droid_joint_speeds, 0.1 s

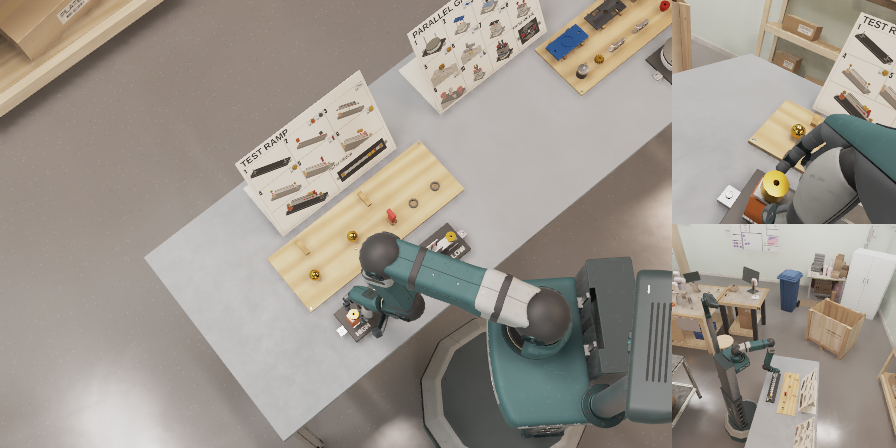R joints 25 82 114 -58 34, 457 -150 75, 29 23 -93, 63 -78 0, 20, tips 9 23 123, 17 71 126, 6 44 65. Torso joints 975. Base. Camera 360 371 2363, 6 -32 -95, -100 5 -8

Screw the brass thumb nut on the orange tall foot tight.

[0.02, 0.00, 0.00, 0.00, -0.01, 0.77, 0.000, 0.000, 0.000, -0.004, -0.023, 0.000, 0.000, 0.003, 0.016, 0.000, 0.000, 0.000, 0.00]
